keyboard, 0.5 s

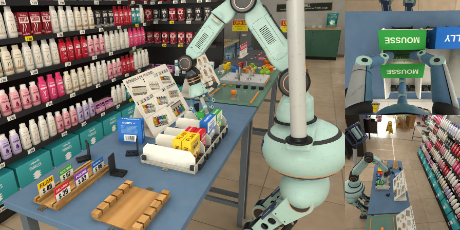R 141 467 1265, 33 93 -16, -80 18 -57, 48, tips 0 -30 145, 25 12 145, -33 18 147. Base. Camera 565, -1 35 94, 100 3 0

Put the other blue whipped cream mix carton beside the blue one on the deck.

> d1 r9 z3 middle 1 -1 0
